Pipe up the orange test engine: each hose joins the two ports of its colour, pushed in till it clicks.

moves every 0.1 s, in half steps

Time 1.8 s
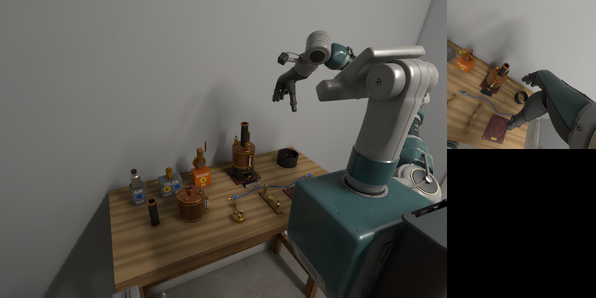C530 R554574460500600501464500593096t515488623i521606624m504606625r487607622l472604602e638561433

R498498496
B501501504
B503504513
R497500498 B507509527
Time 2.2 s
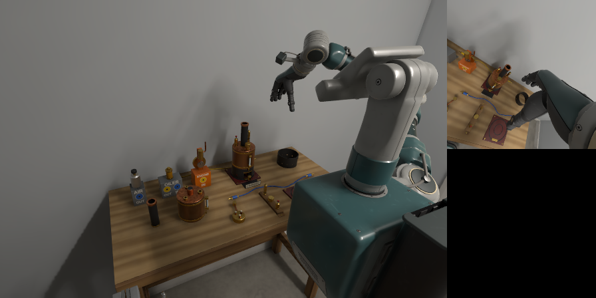C530 R550574460500600501462499592096t515488623i521606624m504606625r487607622l472604602e636561435

B510514540
B513518552
B515521561
B517524568
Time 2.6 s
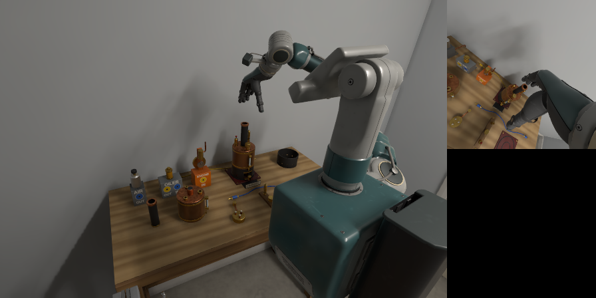C530 R519574457500600500447500585096t515488623i521606624m504606625r487607622l472604602e611561445

B517526573
B517526575
B517526575
B517525572
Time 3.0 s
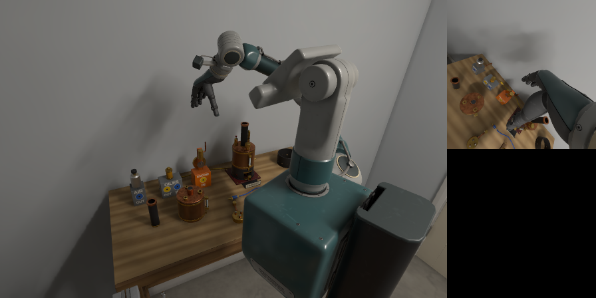C530 R479574444500600500429500571096t515488623i521606624m504606625r487607622l472604602e572561453

B516523567
B514520559
B511517549
B509513538
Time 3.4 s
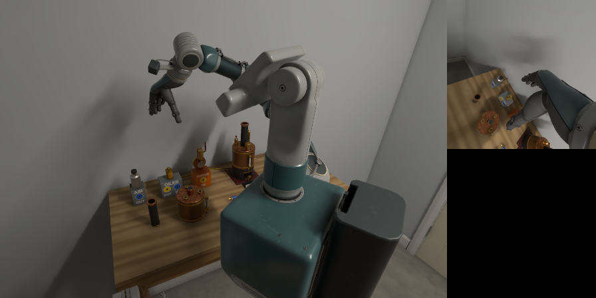C530 R452574429500600501418500558096t515488623i521606624m504606625r487607622l472604602e540561453

B506508526
B503503512
hold
hold
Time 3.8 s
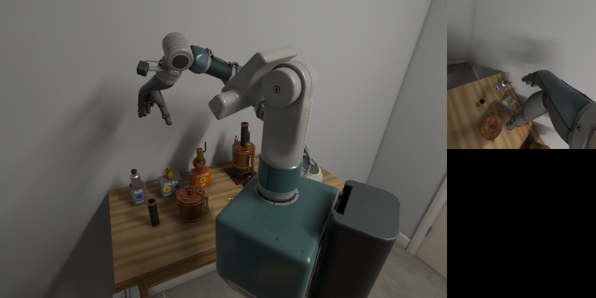C530 R448574426500600500417500555096t515488623i521606624m504606625r487607622l472604602e532561452

hold
hold
R496500495
Rm500497500
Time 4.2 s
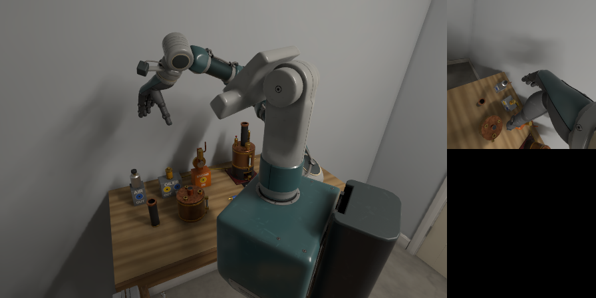C530 R447574426500600501417500555096t515488623i521606624m504606625r487607622l472604602e532561452

Ri498500500m500480498r500487501l500497502
Ri496500500m500453483r500460494l502476507
R502498497i495500500m502445459r502440468l506444494
Rm503462455r503451451l507440465
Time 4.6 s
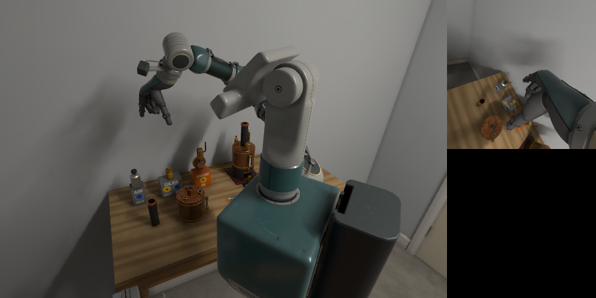C530 R447574426500600500417500555075t515488623i517605624m505550596r488551602l476559604e532561452

Ri498500500m502486469r503477455l504464454
Rl501493468
Rm500500496r500500492l500501486
Rr500500497
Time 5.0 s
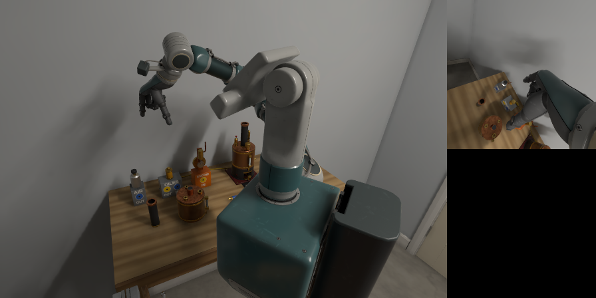C530 R447574426500600500417500555072t515488623i515605624m506544575r490540568l478539562e532561452

Rl501500497
R498500496502498501500
R492498497502496504500
R487498498504494508500
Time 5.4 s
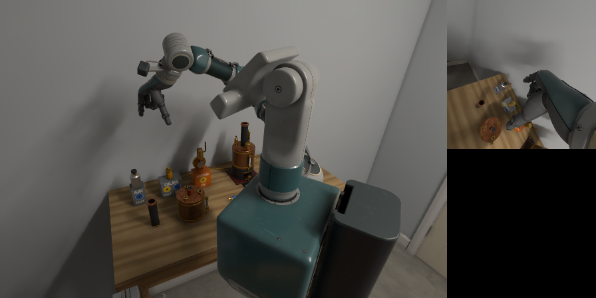C530 R446574426498600502415497553072t515488623i515606624m506544575r490540566l479539560e532562452

R482498497506492509500e506502502
R478496497509488511500e509500501
R472494498511486515500e508502503
R470492498513482516500e509504504
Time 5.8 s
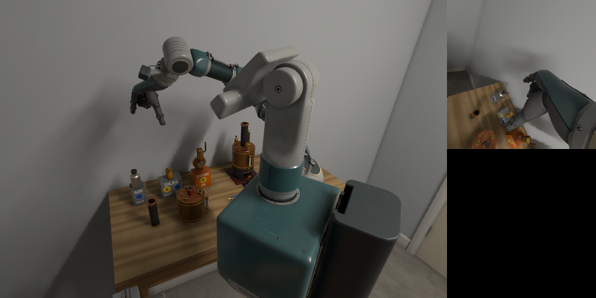C530 R440573426488599508412486545072t515488623i515606624m506544575r490540566l479539560e533561453

R468492497514480518500e509506504
R465490495517478522500e510504503
R461488492520474524500e512506504
R463484491524472525500e512506504
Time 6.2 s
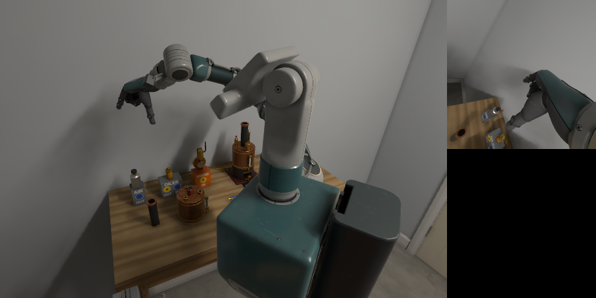C530 R431571426471594517409467525072t515488623i515606624m506544575r490540566l479539560e534562453

R462482488527470524500e511506505
R462480481530466526500e511508505
R465480477534464529500e514508505
R469480471537462531500e517508504
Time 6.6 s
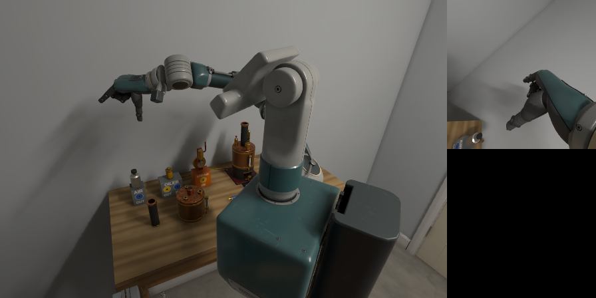C530 R422566423448580528415448491072t515488623i515606624m506544575r490540566l479539560e536563454

R473478466541460532500e515510506
R477482464550458530500e513512506
R477486464560458533500e511510505
R477494467573458535500e509508504
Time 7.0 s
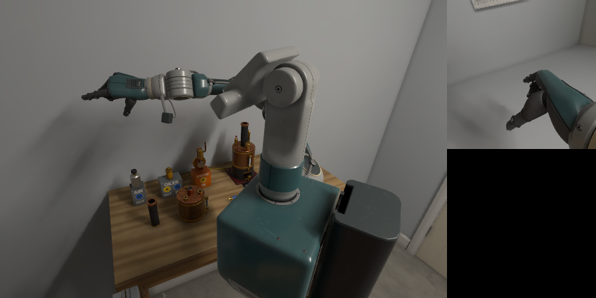C530 R416562416422552535438444445072t515488623i515606624m506544575r490540566l479539560e538564454

R480506469585460533500e504512505
R485518470588464531500e501514506
R490530469591466530500e499512504
R496540460592464529500e498512503
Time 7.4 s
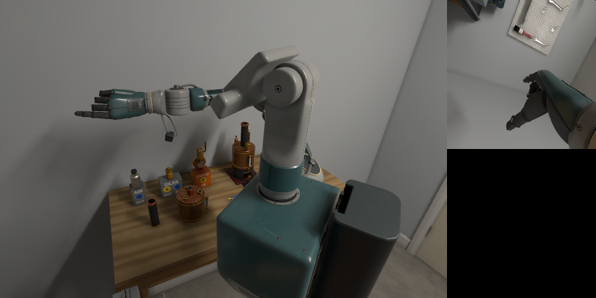C530 R412565410405508531468486406072t515488623i515606624m506544575r490540566l479539560e538566455

R504550449594460527500
R512558435592454526500
R521560422589448526500e484508501
R528564412589442526500e479512502
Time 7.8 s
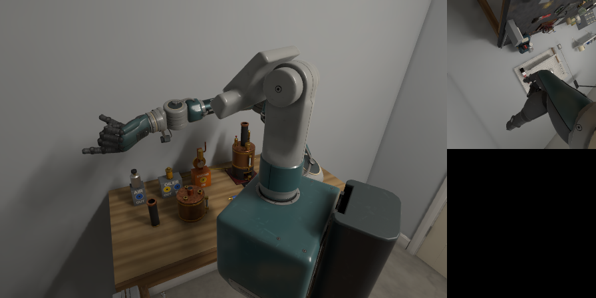C530 R416577394403479489499548412072t515488623i515606624m506544575r490540566l479539560e536567455

R536570411588438525500
R543576418586436524500e471506496
R547582433585434521500e471506496
R549590451582436519500e469508495
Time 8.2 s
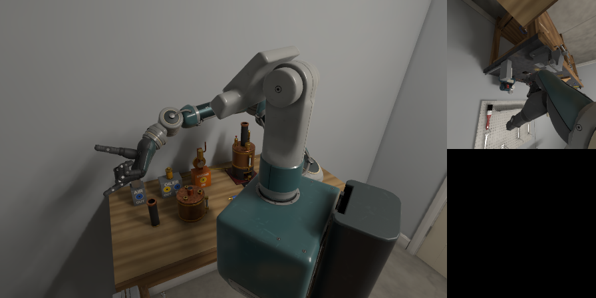C530 R426595377425489434518592464072t515488623i515606624m506544575r490540566l479539560e530569455

R547596472581438518500e469508495
R543594491580442515500e469508495
R536590511578446511500e470506494
R529584528575448509500e470508494
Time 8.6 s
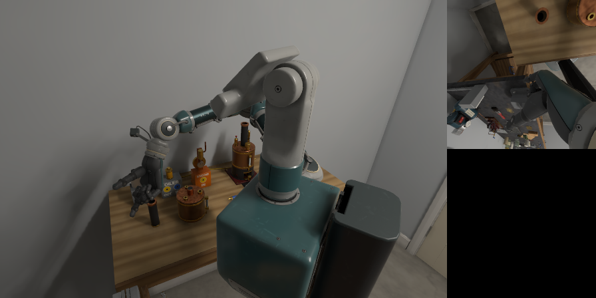C530 R436616376459529413510596527072t515488623i515606624m506544575r490540566l479539560e524570454

R521576539573452508500e472510495
R514564549570458505500e473508493
R509552556567462503500e476506493
R504538560565466502500e476506493
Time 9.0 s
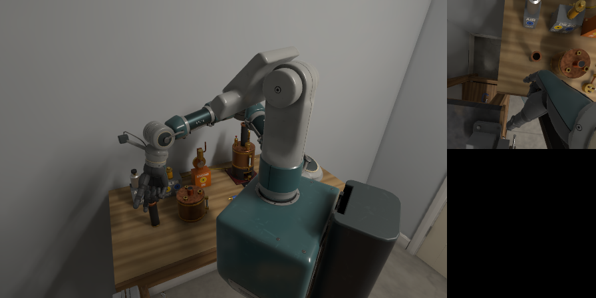C530 R440631389484569429490570571072t515488623i515606624m506544575r490540566l479539560e519572452

R499526560560470501500e477508494
R496518558556476501500e479510495
R494510557552480500500e482506494
R493502551547484499500e483506496
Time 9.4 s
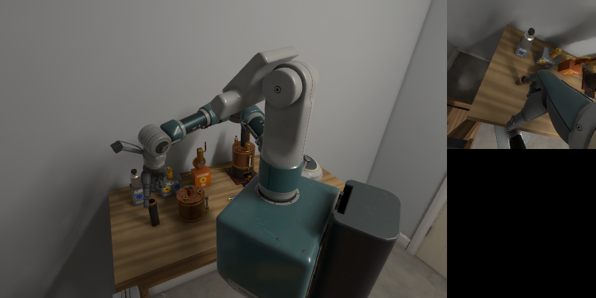C530 R439635404494592460475537590072t515488623i515606624m506544575r490540566l479539560e514574451

R492496546542486500500e485506494
R492492539537488499500e486506495
R496490534534492500500e488508496
R495490528529494501500e490508497
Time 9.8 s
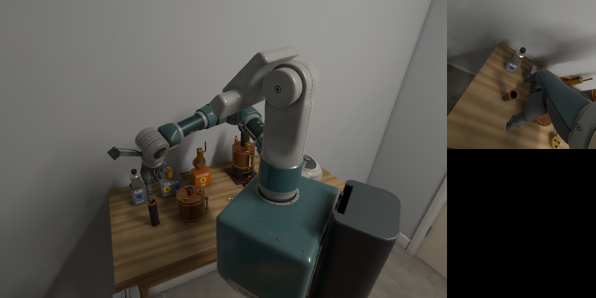C530 R438634413496599486468512594072t515488623i515606624m506544575r490540566l479539560e511575450

R495490521523496499500e491508499
R496490517517496500500e494506498
R497494510513498499500e497500498
R501496506509498501500e498502499
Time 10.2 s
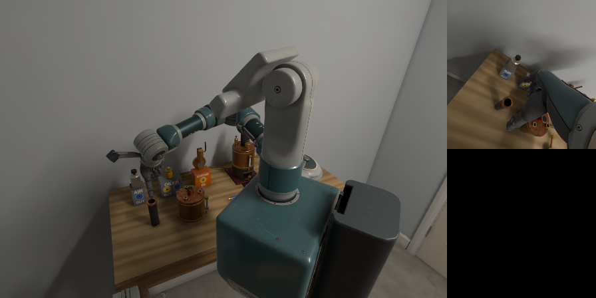C530 R437632418497600498466501594072t515488623i515606624m506544575r490540566l479539560e510576450

R500498500504500501500
hold
hold
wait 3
R502498497
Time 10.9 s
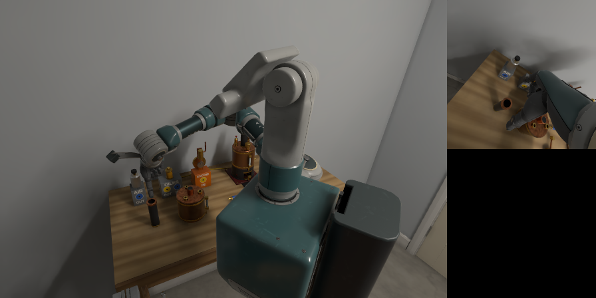C530 R437632418497600499466500594072t515488623i515606624m506544575r490540566l479539560e509576449

R503496495
hold
hold
R500502497
R501512498t500506502i500495502
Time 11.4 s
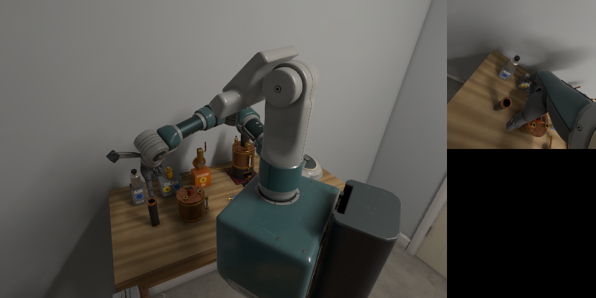C530 R437632418497600499466500594072t515488623i515606624m506544575r490540566l479539560e509576450

R502524497t500511502i500489502
R504542498t500511501i500489501
R506554499t500510499i500488496
R503548500t500508495i500490491
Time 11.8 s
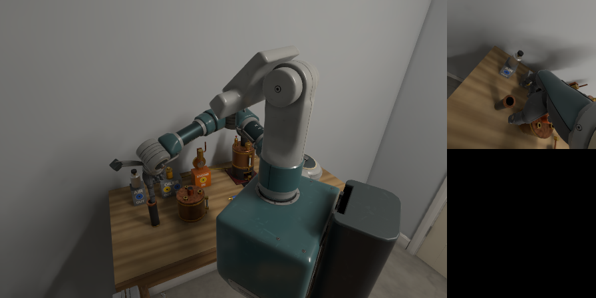C530 R438640418497600499466500594052t515501625i515591625m506544575r490540566l479539560e509580450

R503532500t500510490i500488484
R502514497t501512484i500495491
R502504497t500507489i500497492
Rt500504492i501498496
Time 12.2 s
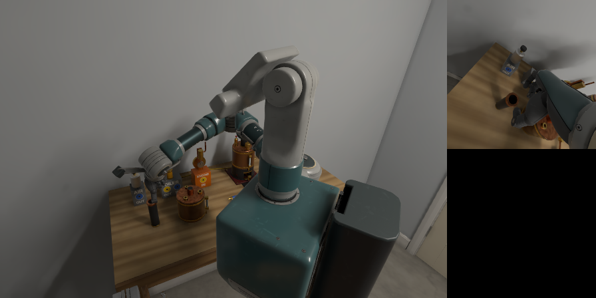C530 R438645418497600499466500594033t516514610i516580611m506544575r490540566l479539560e509582450

Rt499504500i500494499m500500499r500501499l500500499
R500500497t500501498i500499499r500501500l499500500
R497510493l500500501
R495522489l500500501
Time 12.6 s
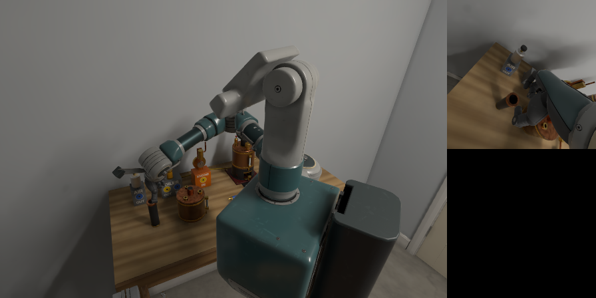C530 R438646418497600499466500594029t516516607i516577608m506544574r490541566l478539560e508583450

R496532488m500500501
R497536490
R499530494
R501520496
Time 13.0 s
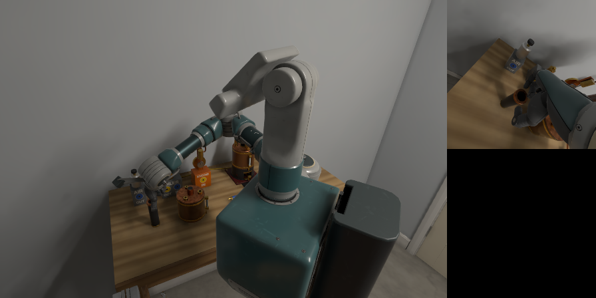C530 R437653417497600499466500594030t516516607i516578608m506544575r490541566l479539560e506587450

hold
hold
hold
Rt501505500i501495500
hold
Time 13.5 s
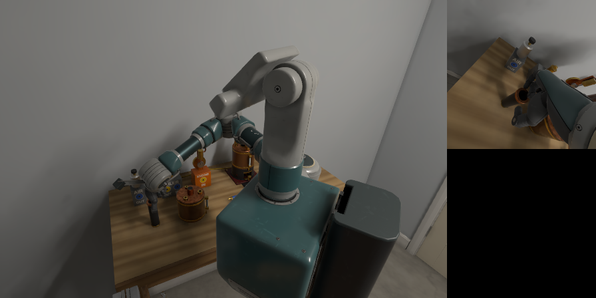C530 R437654417497600499466500594029t516517607i516577608m506544575r490541566l479539560e506587449

Ri500495500
Rt500503500i500495500
Ri501495500
Rt500502499i501495500
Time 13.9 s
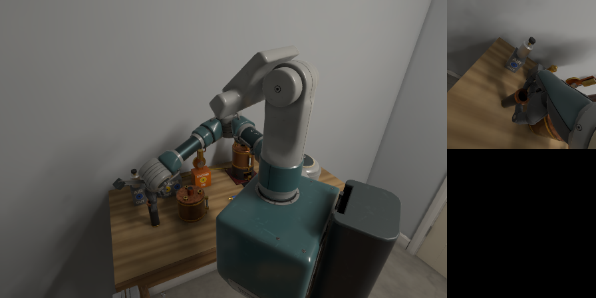C530 R437654417497600499466500594020t517522607i517570608m506544575r490541566l479539560e506587449

Rt499498499i500499499l500500499
Rt500501499i500498499m500500498r500500498l500500498
Rt500502499m500500497r500500497l501500497
Rt501504499i501496499m500500497
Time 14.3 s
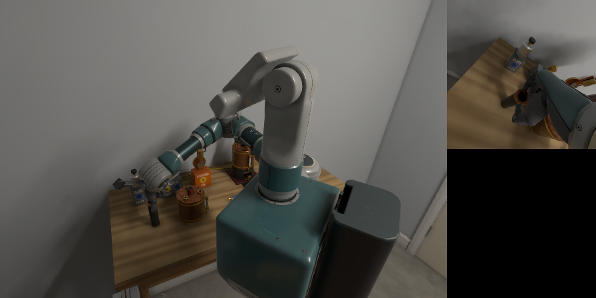C530 R437654417497600499466500594020t517522606i517569607m506544573r490541565l479539558e506587449

Rm500500497r500500497l501501497
Rt500503500i500495499m500500497r500500497
Ri500495499m500500497l500500498
Rt500503499m500500497r500500497l500500498
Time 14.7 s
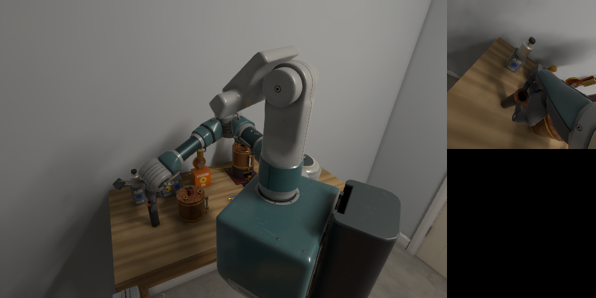C530 R437654417497600499466500594019t517523607i517569608m506544569r490541561l479540555e506587449

Rm500500497l500500498
Rt500501499i501497499m500500497r499501498l500501498
Rm500500499l500501500
Rm500500501r500501500
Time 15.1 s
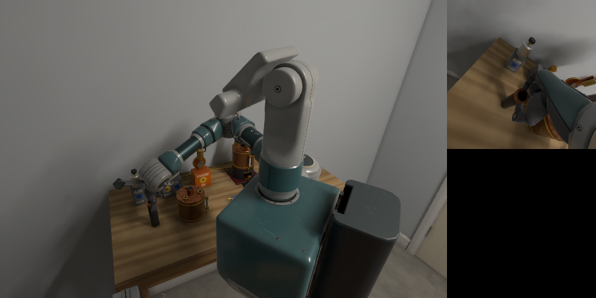C530 R437654417497600499466500594019t517523606i517569608m506544566r490541559l479541553e506587449

Rr500500501l500500501
R500494497
R500490490
R499484477
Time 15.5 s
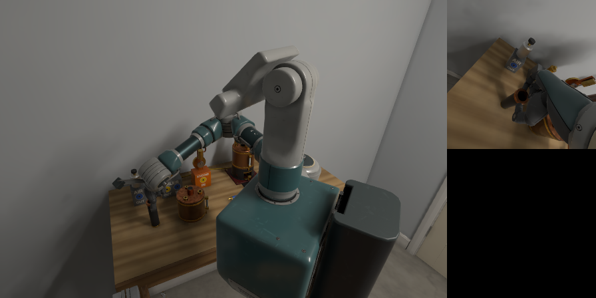C530 R437653416497600499466500594019t517523606i517569608m506544567r490541560l478541554e505587449

R497486459
R496490440
R493494427
R492496421e444496458
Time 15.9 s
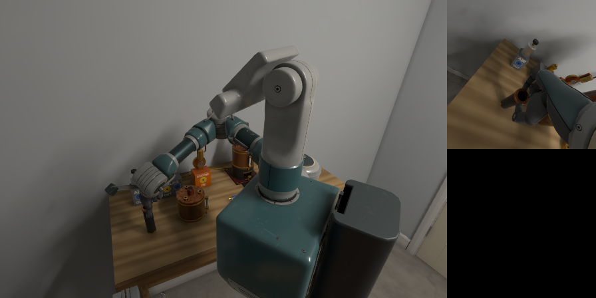C530 R436651405497600499466500594019t517523606i517569608m506544567r490541560l478541554e497586444

R493498419i500496498e445476453
R494500422t500502499e445472446
R495502428i500495498m500500499r500501499e451474448
R496506440t500503499r500501498l501500499e461482455
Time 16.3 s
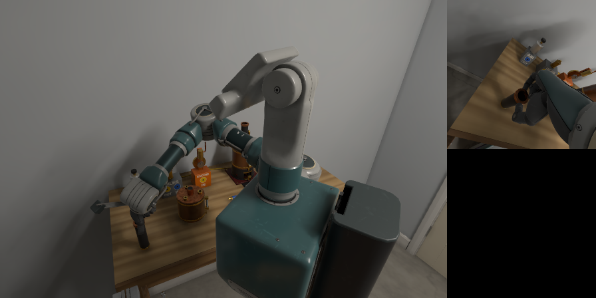C530 R435651390497600499466500594019t517523606i517569608m506544567r490541560l478541554e486581433

R497508456m500500498e473492469
R499510474t500502499
R499508487l500501499
R501506496
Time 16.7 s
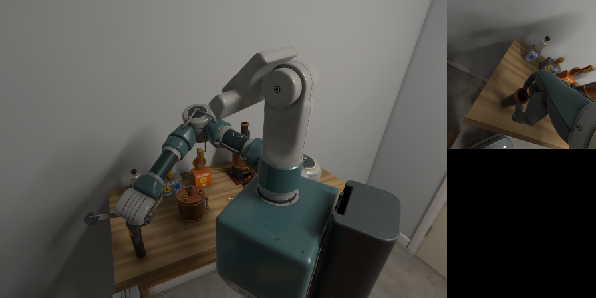C530 R434654383496600499466500594018t517523607i517569608m506544565r490542558l479541553e481581428

R501504498
hold
hold
Ri501496499
Rt500501500i500499500
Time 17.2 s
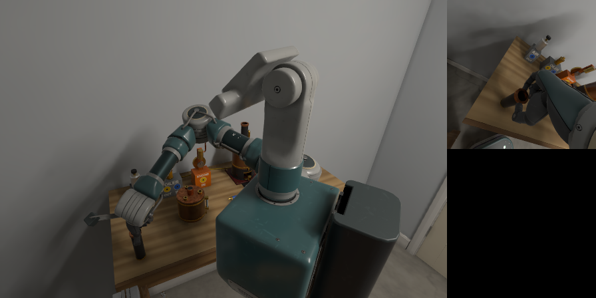C530 R434654383496600499466500594018t518523607i517569608m506544565r490542558l478542552e481581428

Rt500499500i500501500
Rt500498500i500501500
Rt500498500i500501500
Rt500497500i500502500
Rt499495500i499506499m500500501r500500501l500499501
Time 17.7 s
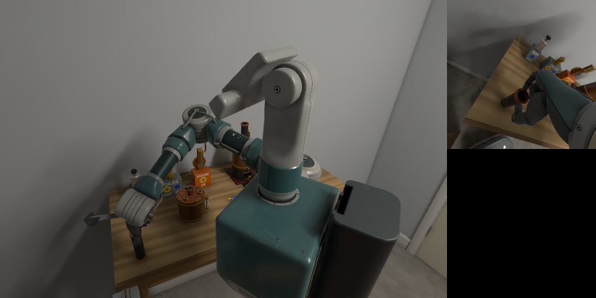C530 R434654383496600499466500594022t518521607i517571608m506544565r490542558l478542552e481581428

Rt498490506i498511505m500499505r500499504l501498503
Rt498489511i499511510m500500506r500499505l500499502
Ri499508510m500500506l501498503
Rt499496505i500504505m500500504r500500503l501498503
